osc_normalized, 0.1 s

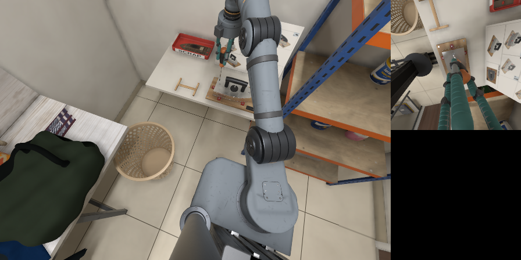R 636 293 248, -1 0 -100, 86 51 -1, 38. Base. Camera -5 190 829, 37 14 -92, 36 -93 0

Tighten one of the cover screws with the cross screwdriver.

[-0.001, 0.002, -0.003, 0.006, 0.006, 0.065, 0.62, 0.000, 0.000, 0.000]
